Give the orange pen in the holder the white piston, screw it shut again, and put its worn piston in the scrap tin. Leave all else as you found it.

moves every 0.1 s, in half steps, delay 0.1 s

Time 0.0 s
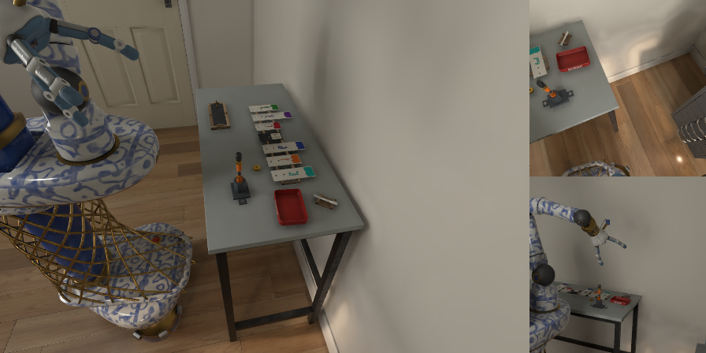C543 R440549352573568490452540422142t500418647i571541647m429541647e379499438

hold
R500498500t500506500i495497500m505497500
R500496500t500512500i490494500m510494500
Rt500511500i490494500m510494500
Rt500509499i491495499m509495499
Rt500506500i491495500m509495500
Rt500505500i490495500m510495500
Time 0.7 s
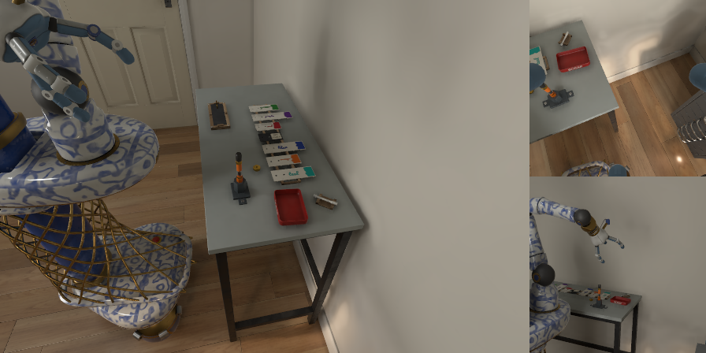C543 R440548352573568490452540422120t500431647i559534647m441534647e379499438

Rt500506500i490494500m510494500
Rt500507500i490494500m510494500 B500499500
Rt500508500i490494500m510494500 B503490500
Rt500508500i490494500m510494500 B508476500
Rt500508500i490494500m510494500 B514462500
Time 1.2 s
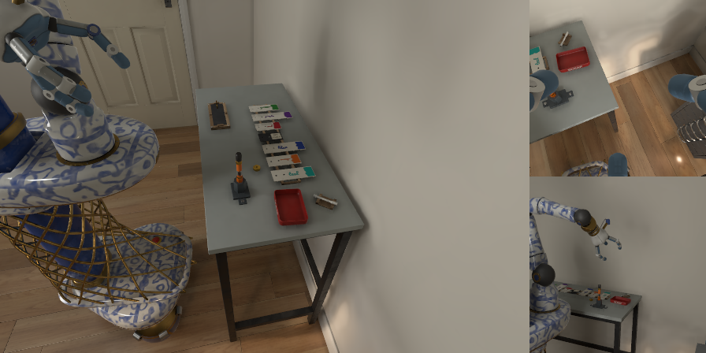C543 R440548351573568489452539422091t500442647i544525647m456525647e380499437

Rt500508500i490494500m510494500 B517453500
Rt500508500i489494500m511494500 B517451499
Rt500511500i489494500m511494500 B515456499
Rt500512500i489494500m511494500 B511466500
Rt500512500i495497500m505497500 B506481500
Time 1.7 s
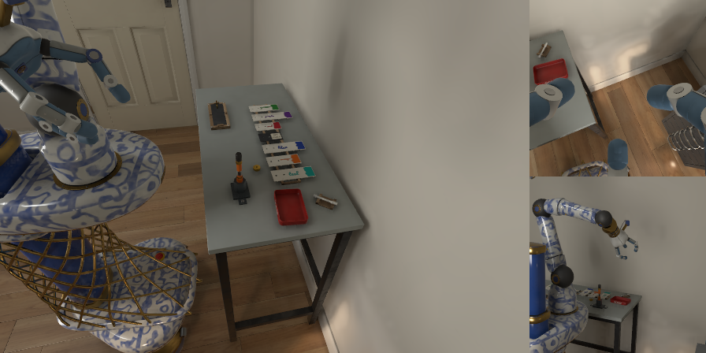C543 R450548327573568490452540422058t500455647i528517647m471517647e390499414

Rt500512500i495497500m505497500
Rt500513500
Rt500505498i492495497m508495497
Rt500517493i476486487m524486487
Rt500502500i499499500m501499500
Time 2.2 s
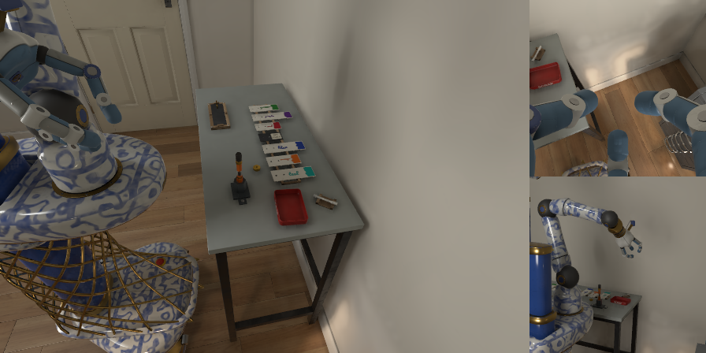C543 R452548323573568490452540422032t500474646i520511646m480511646e392499410

Rt500510497i491495495m509495495
Rt500495504i512507506m488507506
hold
hold
hold
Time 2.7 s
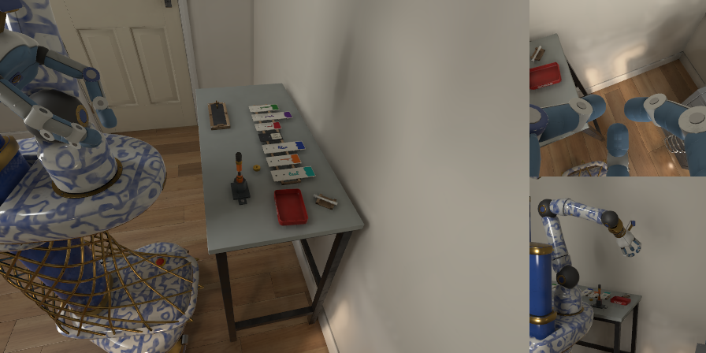C543 R452548323573568490452540422022t500479646i516509645m484509645e392499410

R503502500
R508506504502496503500
R516512510507492505500e489494483
R524520517509490508500e482492476
R531526524510488513500e481492469
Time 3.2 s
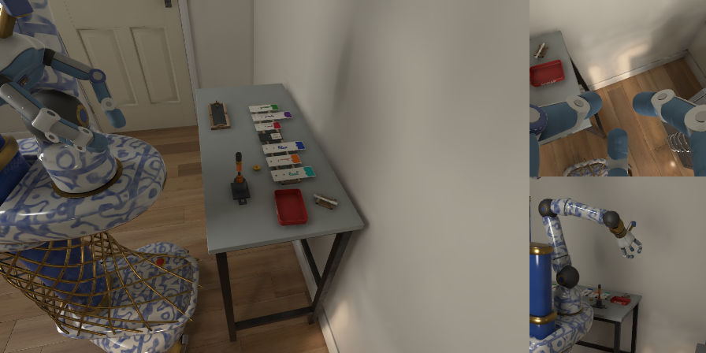C543 R454550324572569493453541421030t500477647i519511647m481511647e391499408

R539532530512484516500e484490460
R545538538513480520500e487490451
R549544546513478523500e492490445
R553548552510476525500e500490442
R557550560508476527500e510490441
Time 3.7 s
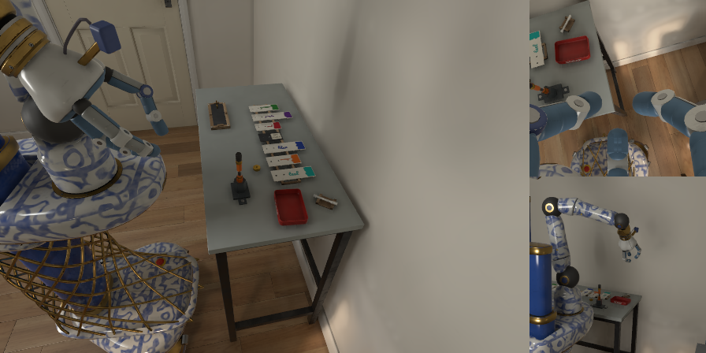C543 R464559334559580512459542419030t500477647i519511647m481511647e387496397

R557554570505474529500e520492441
R558556577501472530500e531494445
R555558584495470529500e543496454
R552556589491470527500e551500465
R548554594488472524500
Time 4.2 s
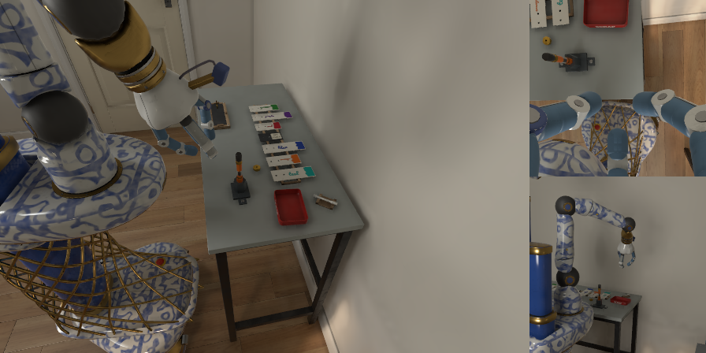C543 R479575354530592525470533411030t500477647i519511647m481511647e394494382

R542552596485472520500
R538550597482472516500
R530548596483474514500e557508508
R524544593483476511500e552508521
R518538588483476508500e545510525
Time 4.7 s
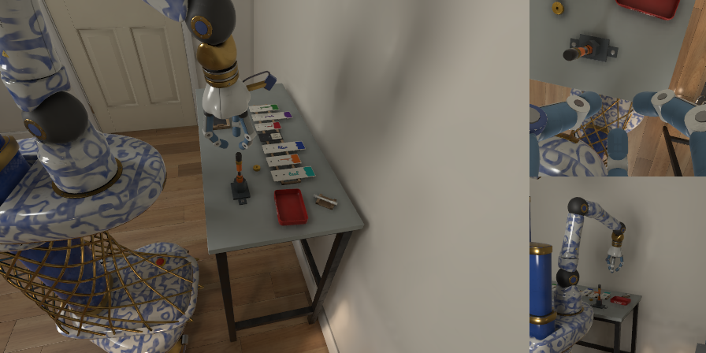C543 R489589379506599515490515402030t500477647i519511647m481511647e410496379

R512532577485478504500e535510526
R508526565488482501500
R505520552490488500500
R504514538493492501500
R502508522497494500500
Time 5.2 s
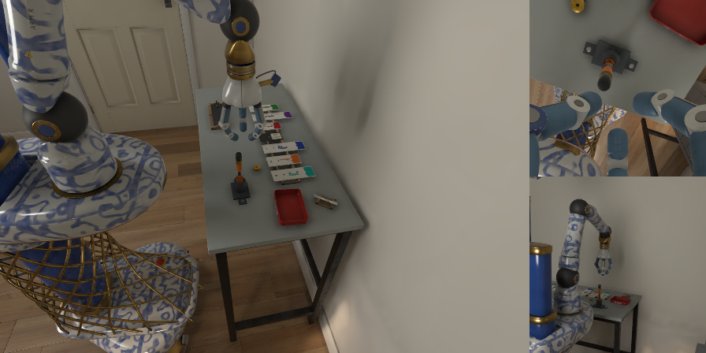C543 R491597397500600503507503400030t500477647i519511647m481511647e420498385

R499504508
hold
R500498500
hold
hold
hold
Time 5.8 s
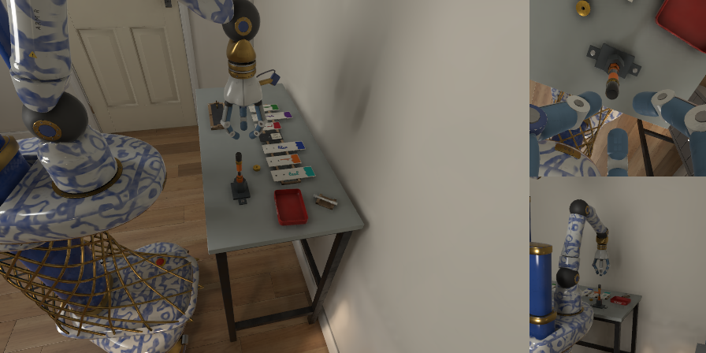C543 R492599401500600500510500401030t500477647i519511647m481511647e421499386

R498504501500514500500
R497510500500532500500
R496516498500548500500
R493520498500560500500
R492524499500572500500
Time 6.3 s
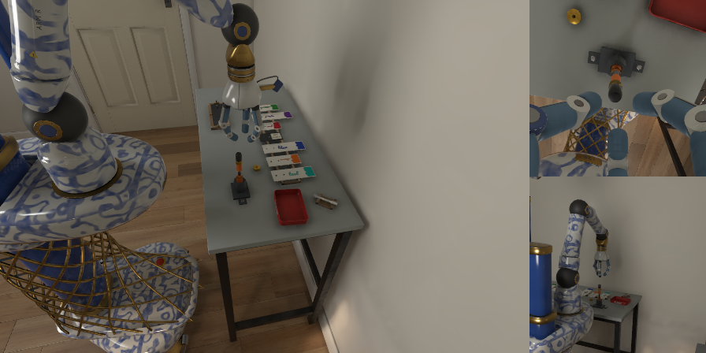C543 R491601401500600500483500401030t500477647i519511647m481511647e421499386

R493526501500580500500
R492528499500584500500
R492528499500584500500
R492530499500584500500
R493532498500580500500
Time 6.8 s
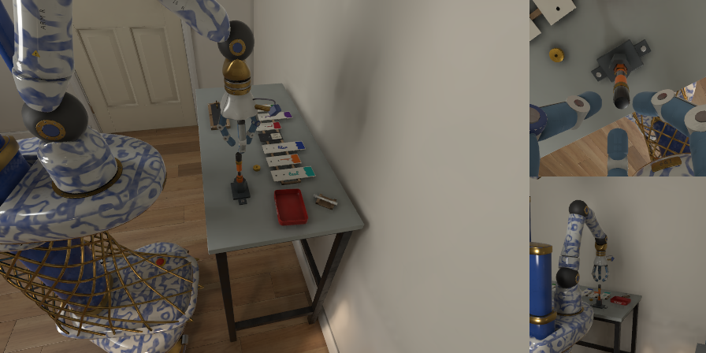C543 R489609401500600500420500440030t500477647i519511647m481511647e422499388

R494542499500564500500
R496550501500544500500e523512530
R498546501500524500500e521514537
R500534500e515512529
R500518497e508506514
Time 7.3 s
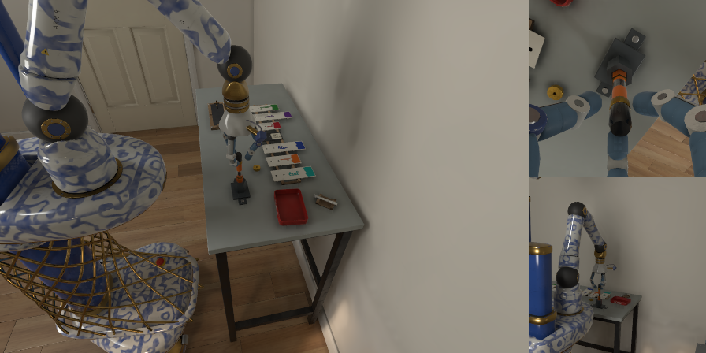C543 R488620401500600500402500479030t500477647i519511647m481511647e427502395

hold
hold
hold
R496502498
R492504496t500504500i497498500m503498500
Rt500506500i495497500m505497500
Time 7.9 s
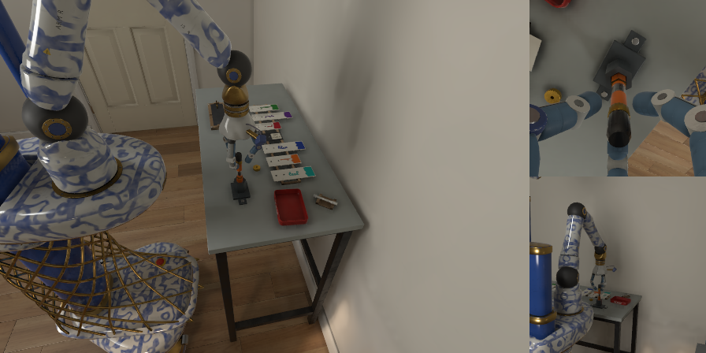C543 R487622400500600500402500479030t500477647i519511647m481511647e428503396

Rt500506500
Rt500506500i495497500m505497500
Rt500506500i495497500m505497500
Rt500508496i490495495m510495495
Rt500519489i477487484m523487484
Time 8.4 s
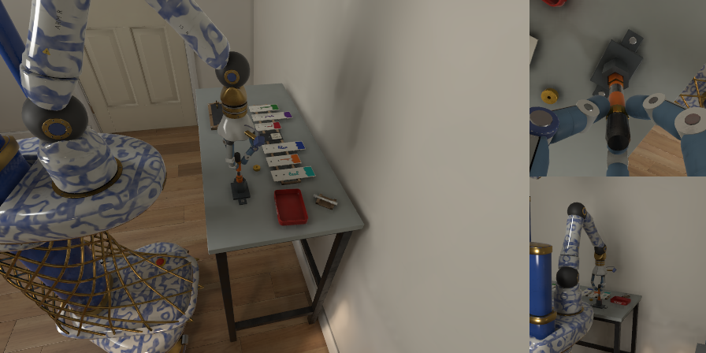C543 R487622400500600500402500479016t500484648i514508647m486508647e428503396

Rt500524484i472484477m529483476
Rt500519489i478487484m524485483
Rt500518490i481489487m521485485
Rt500519489i479488485m522484483
Rt500520488i478488484m523483482
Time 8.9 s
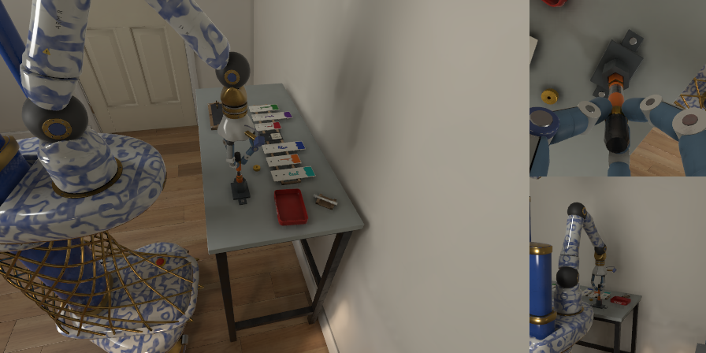C543 R487622400500600500402500479011t500486646i511506645m488508646e428503396

R498498501500498500500
R498498501500486500500
R500498500500472500500
R499498498500472500500t500523486i476486482m526483479
R499500498500476500500t500522487i477487483m526483480
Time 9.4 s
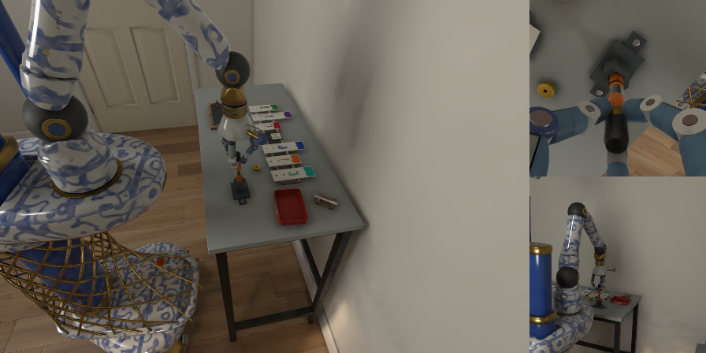C543 R487622400500600500406500467011t500486646i511506645m487507646e428503396

R500500500500480500500m526484480
R500498500500482500500t500524485i474484479m530483476
R499500498500482500500t500527482i471481475m533482472
R499500498500482500500m534483471
R500498500500482500500t500528481i471480474m535483470
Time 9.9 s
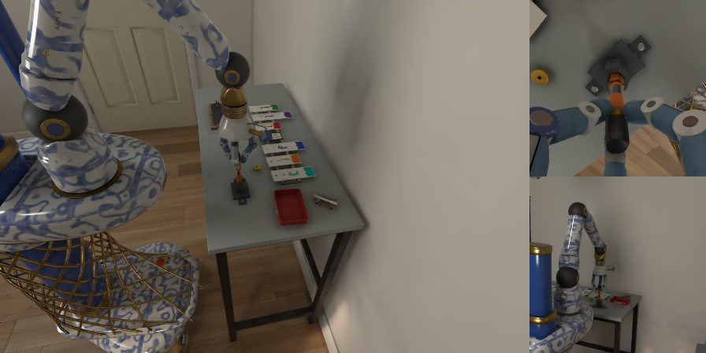C543 R487622400500600500414500450011t500486646i509508645m486505646e428502395

R500498500500482500500i471479473m536483469
R499500498500482500500t500530479i470477470m538482465
R499500498500482500500m539483465
R500498500500480500500i471476471
R500498500500480500500t499530479i472475471
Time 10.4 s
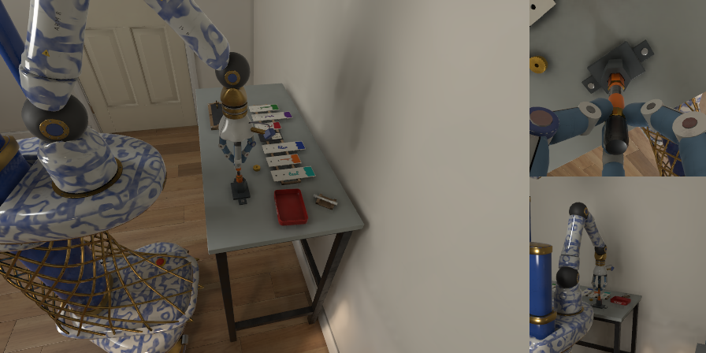C543 R487622400500600500423500436011t500487645i508509644m485503646e429502394

R499498498500482500500
R499498498500482500500t499530479i473474472m541486465
R497498500498480501500
R497498500498480501500t499530480i475473473m542488466
R497500500500482500500t499529479i476473473m542489466
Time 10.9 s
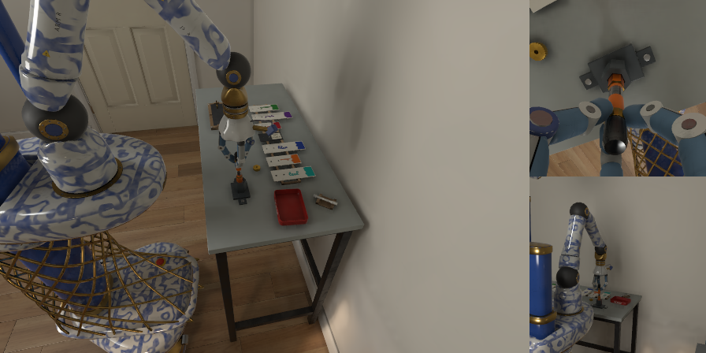C543 R487622400500600500436500423011t500487646i506509644m484501646e429502393

R497498500500482500500t499529479i477472473m542490466
R497498500500480500500t499529480
R497500500500480500500t498529480i477471473
R496498498500480500500t498530479m543490465
R498498497498480501500t499523485i477479478m535488473
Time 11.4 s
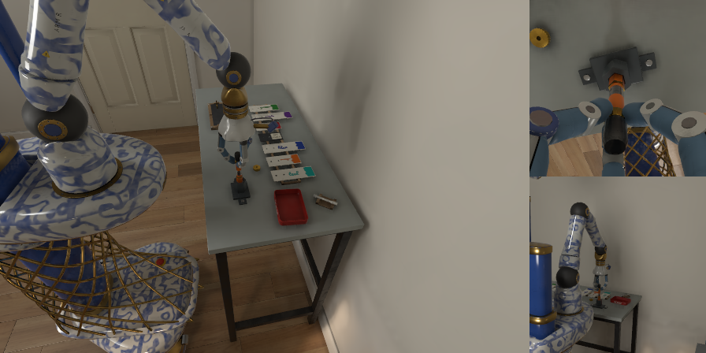C543 R487622400500600500450500414010t500487645i509507645m486505646e429502392

R500500497500480500500t500508496i488495494m509492494
R503498495499482498500t500498501i500516505m483487505
R502496493500482500500t500497502m481487506
R500500497500484500500t500499501
R499502498500490500500t500499500i498510502m497494500
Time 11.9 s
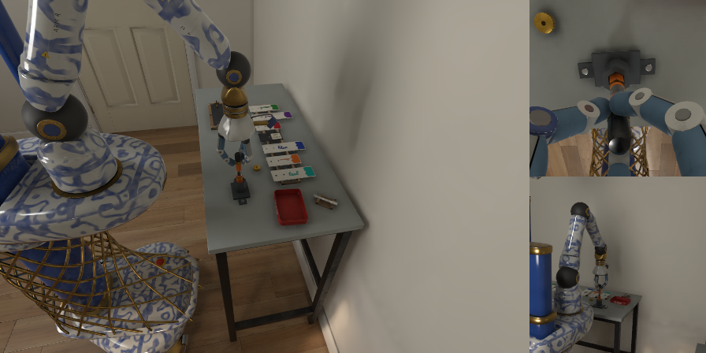C543 R487622400500600500466500406014t500485646i513497644m485507647e429502391

Rt500496499i500509500m497499499
Rt500495499i501508500m496500499
Ri500508499
Rt500499500i500506500m498501500
Ri502502501m501503500
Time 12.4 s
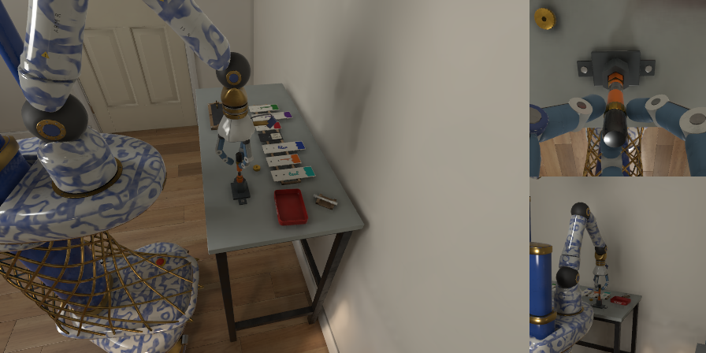C543 R487622400500600500469500405022t500480645i513510644m480505646e429502391

R500498503500508500500t500500501i504500502m502504501
R499498506500520500500t500499501i504499502m501504501
R501500504500546500500i503499501
R501500502500572500500m500502500
R500500500500586500500i502500500
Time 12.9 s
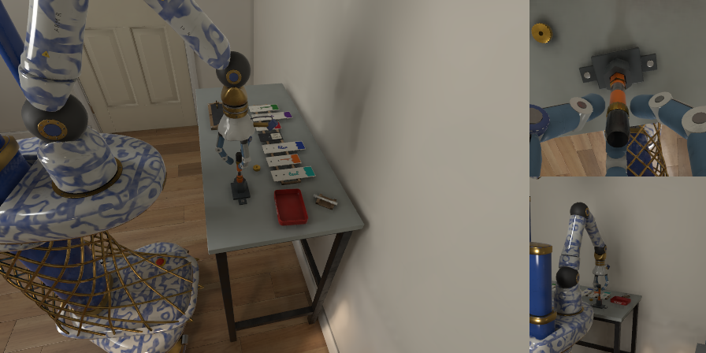C543 R487622400500600500446500416025t500480646i517511646m481509647e429502392

R500500500500588500500
R500500500501586502500
R500500500501580502500
R500500500500550500500e496502518
R500500500500518500500
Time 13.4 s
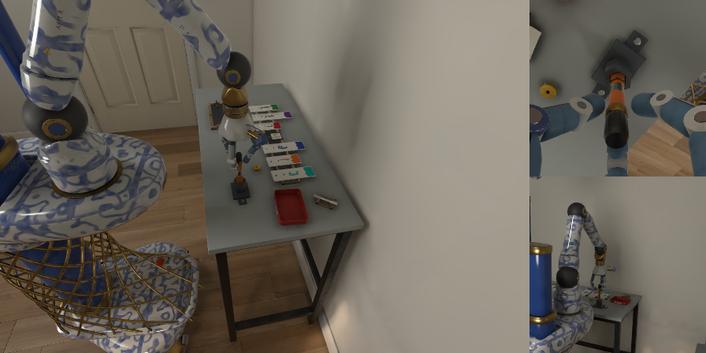C543 R487622400500600500403500476026t500480646i518511646m481510647e429503396

hold
hold
Rt500502500i498499500m503499500
Rt500504500i496498500m505498500
Rt500504500
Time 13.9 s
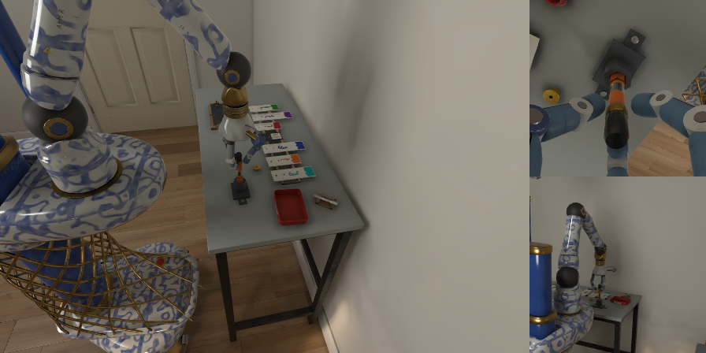C543 R487622400500600500402500479024t500481646i518510646m483510647e428503398

Rt500504500i496498500m505497500
Rt500504500i496497500
Rt500503499i496497498m505497498
Rt500510495i487492492m514492492
Rt500517490i478487485m522487484
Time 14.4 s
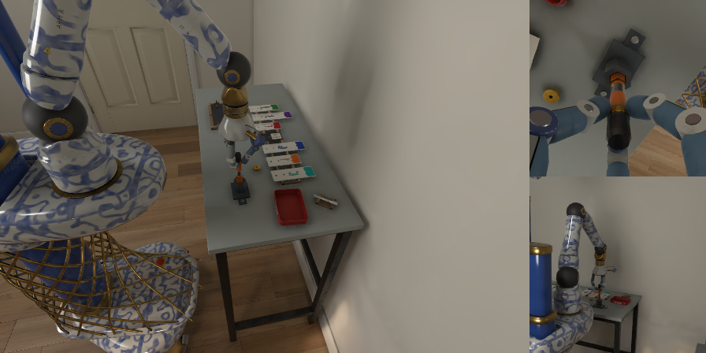C543 R487622400500600500402500479015t500485647i514508647m487508647e428503398

Rt500519489i477487484m523487483
hold
R500498500500498500500m521488485
R500498500499486498500t500517490i477486484
R500498500499476498500t500512494i484488490m515493492
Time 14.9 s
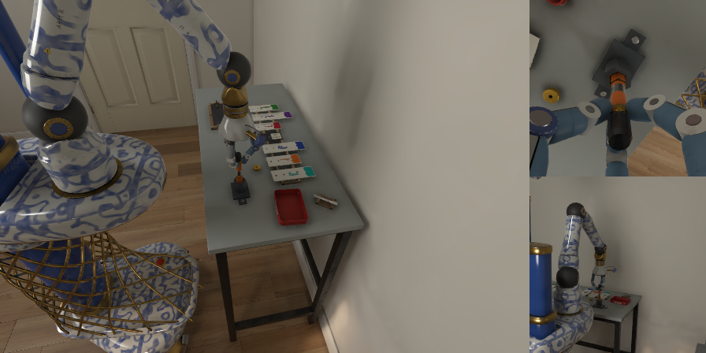C543 R487622400500600500403500477011t500486645i512509646m489505645e428503398

R499500498500474500500t500511494i485488490m515494492
R500500500500474500500
R500500500500476500500t500512494
R500500500500478500500
R500498500500480500500
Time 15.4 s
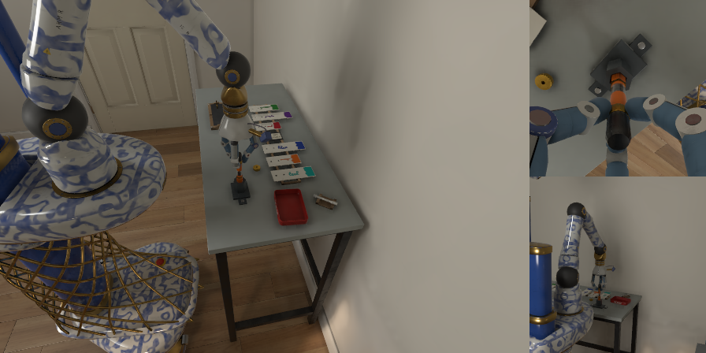C543 R487622400500600500410500457012t500486646i513508646m489506645e428503397

R500498500500480500500
R499500498500478500500
R499500498500476500500
R500500500500472500500
R500500500500464500500
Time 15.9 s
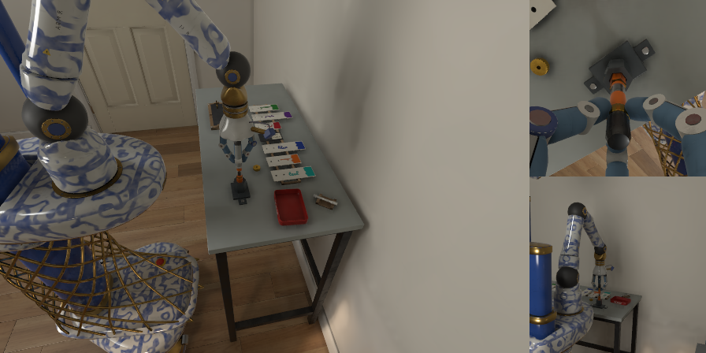C543 R487622400500600500422500437012t500486646i513508646m489506645e428503396

R499498498500452500500
R500498500500438500500i485488490m515495491
R502500499500418500500t500514493i484487489m516494491
R502500499500400500500
R500498500500392500500t500516492i481487487m518492489
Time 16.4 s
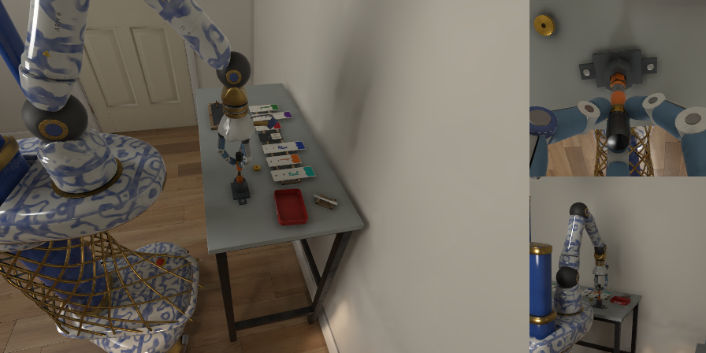C543 R487622400500600500471500404012t500486646i514506646m490507645e429503393

R500498500500390500500t500517490i478488485m519488487
R500500500500392500500t500518490i476488484m520487486
R500500500499392498500m519486486
R500498500499390498500
R500498500500390500500
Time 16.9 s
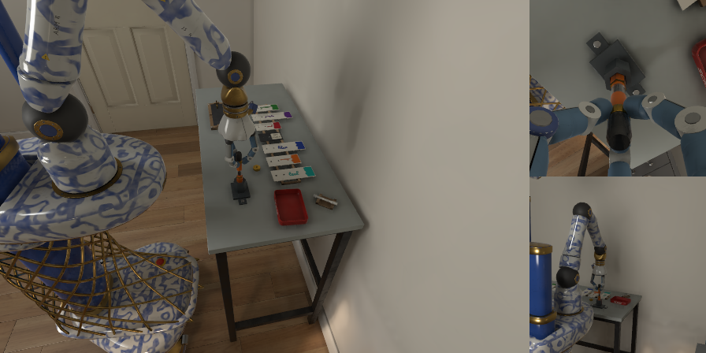C543 R487622400500600500566499425012t500487645i514506646m490508645e430502389

R500500500500390500500
R500500500500392500500
R500498500498390501500
R500500500498390501500
R499500498500392500500
